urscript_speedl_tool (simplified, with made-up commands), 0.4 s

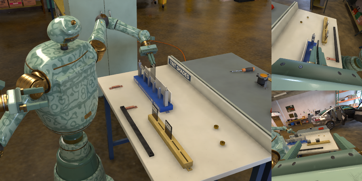R -365 547 887, 91 7 40, 41 -3 -91, 110. L 98 753 1617, 29 60 -74, -93 0 -36, 4. Base. Camera 1025, -1 51 86, 100 2 0

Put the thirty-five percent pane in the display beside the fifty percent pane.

right: speedl(in_tool([0.000, 0.000, 0.000, 0.00, 0.00, 0.00]), a=5)
right: rq_move(0)
left: speedl(in_tool([-0.121, -0.039, -0.064, 0.00, 0.00, 0.00]), a=5)
left: rq_move(254)
set_base([0.000, 0.000, 0.000])
